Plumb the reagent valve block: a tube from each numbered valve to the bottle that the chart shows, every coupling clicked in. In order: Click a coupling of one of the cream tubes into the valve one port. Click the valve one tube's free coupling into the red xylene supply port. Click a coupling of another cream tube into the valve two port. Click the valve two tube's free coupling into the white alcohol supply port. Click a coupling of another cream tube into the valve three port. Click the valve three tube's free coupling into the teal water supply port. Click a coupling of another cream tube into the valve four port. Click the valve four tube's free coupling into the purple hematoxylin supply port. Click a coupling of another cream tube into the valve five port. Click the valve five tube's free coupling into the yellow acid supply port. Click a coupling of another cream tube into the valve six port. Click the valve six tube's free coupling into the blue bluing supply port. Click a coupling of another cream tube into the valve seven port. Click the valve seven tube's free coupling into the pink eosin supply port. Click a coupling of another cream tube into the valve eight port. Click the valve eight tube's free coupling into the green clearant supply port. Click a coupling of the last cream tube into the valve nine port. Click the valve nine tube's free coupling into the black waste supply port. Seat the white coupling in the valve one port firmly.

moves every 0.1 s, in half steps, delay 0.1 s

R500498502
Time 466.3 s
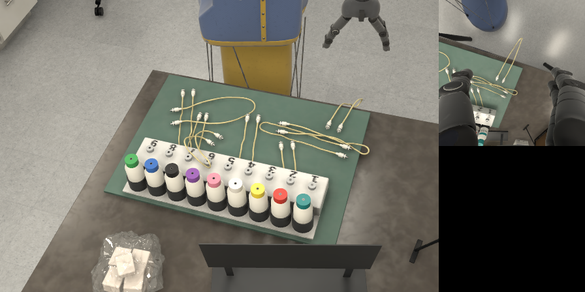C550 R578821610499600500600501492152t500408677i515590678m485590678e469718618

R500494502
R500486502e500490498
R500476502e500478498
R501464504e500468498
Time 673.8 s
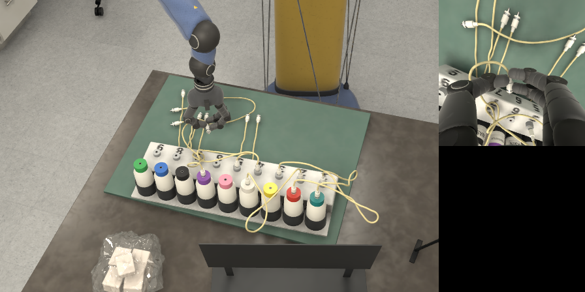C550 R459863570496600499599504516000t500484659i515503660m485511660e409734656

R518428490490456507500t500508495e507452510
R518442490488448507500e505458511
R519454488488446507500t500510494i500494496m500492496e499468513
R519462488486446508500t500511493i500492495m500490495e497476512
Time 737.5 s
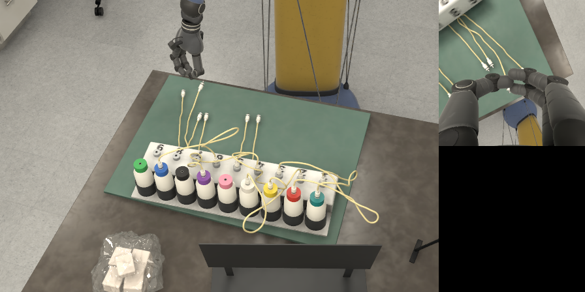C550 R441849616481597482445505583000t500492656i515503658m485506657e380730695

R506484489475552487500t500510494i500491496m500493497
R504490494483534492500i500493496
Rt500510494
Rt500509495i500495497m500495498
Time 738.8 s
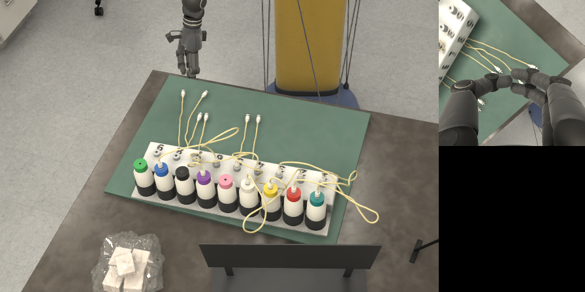C550 R443849616482596477464516592000t500488658i515509659m485510660e378732697

R528524529521458498500t500488501i500513501
R529530531525446493500i500508500m500507500e494516502
R529536531526440491500t500498500i500503500e500512496
R526536526522444490500
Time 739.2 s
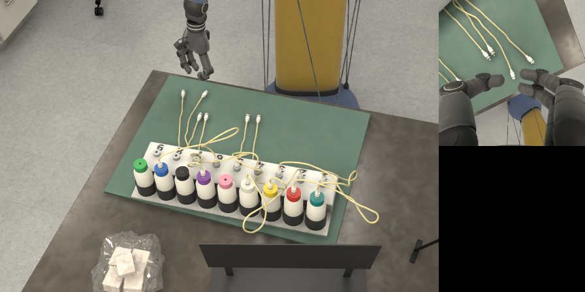C550 R450857623493599491430502571026t500475659i515524660m485523660e379734695

R521534519518452490500
R515534513512468493500
R509532511507484495500
R506520508503494497500
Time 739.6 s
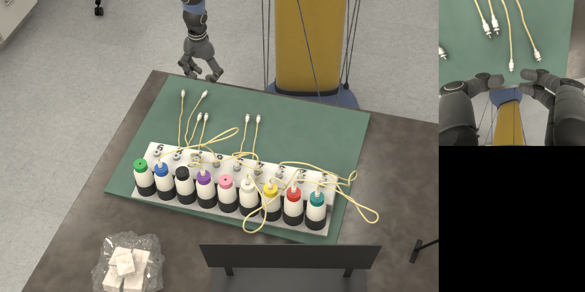C550 R453864626499600499414499552026t500475659i515524660m485523660e379737693

R503504503
hold
hold
R497508493
R490522482
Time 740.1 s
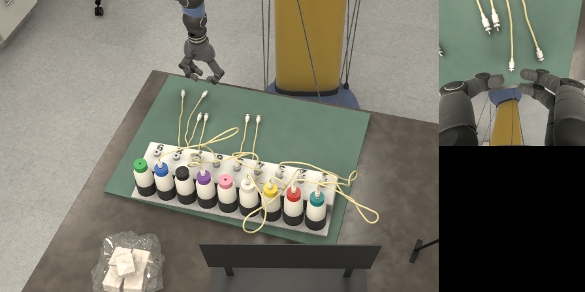C550 R454866626500600500414500550026t500475659i515524660m485523660e379739692

R489534481
R490538482
R495536489
R498534496e497542497
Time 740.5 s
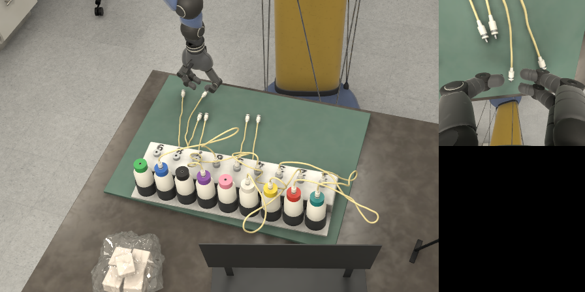C550 R451873622500600500414500550026t500475659i515524660m485523660e380742689

R501530502e493540503
R500526504e496528502
R501520502
R503516501t500506500i500496500m500496500
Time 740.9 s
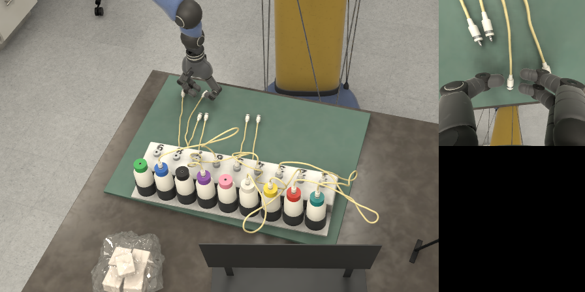C550 R450881621500600500414500550026t500475659i515524660m485523660e380749688

R503512501t500507500i500495500m500495500
R503508503i500495500m500495500
Rt500503500i500495500m500495500
Rt500502500i500495500m500495500
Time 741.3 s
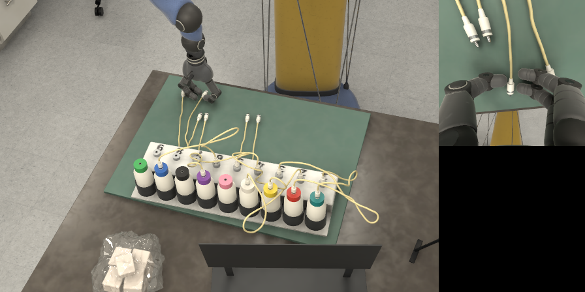C550 R451884621500600500414500550016t500481659i515519660m485519660e380750688

Rt500503500i500495500m500495500
Rt500503500i500495500m500495500
Rt500504500i500495500m500495500
Rt500504500i500495500m500499500
